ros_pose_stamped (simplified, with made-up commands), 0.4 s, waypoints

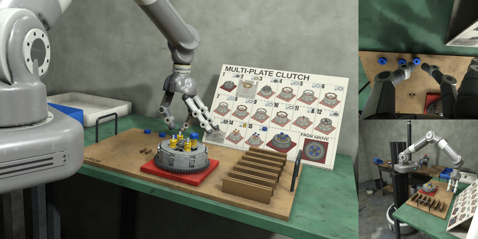R 650 238 63, 0 1 -100, 39 -92 0, 14, tips 0 -20 176, 30 125 157, 0 18 178, -30 125 157. Camera -69 -545 360, 66 71 -25, 74 -66 7
pose: {position: {x: 0.6497, y: 0.2377, z: 0.0633}, orientation: {x: -0.980, y: -0.201, z: -0.002, w: 0.002}}
gripper: {position: 0.0139}
thumb: {thumb_x: 0.0000, thumb_y: -0.0196, thumb_z: 0.1756}
index: {index_x: 0.0303, index_y: 0.1247, index_z: 0.1570}
middle: {middle_x: 0.0000, middle_y: 0.0176, middle_z: 0.1783}
ring: {ring_x: -0.0303, ring_y: 0.1248, ring_z: 0.1570}

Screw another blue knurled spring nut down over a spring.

pose: {position: {x: 0.6492, y: 0.2378, z: 0.0445}, orientation: {x: -0.980, y: -0.201, z: -0.002, w: 0.002}}
gripper: {position: 0.0140}
thumb: {thumb_x: 0.0000, thumb_y: -0.0197, thumb_z: 0.1755}
index: {index_x: 0.0303, index_y: 0.1242, index_z: 0.1573}
middle: {middle_x: 0.0000, middle_y: 0.0180, middle_z: 0.1782}
ring: {ring_x: -0.0303, ring_y: 0.1244, ring_z: 0.1569}
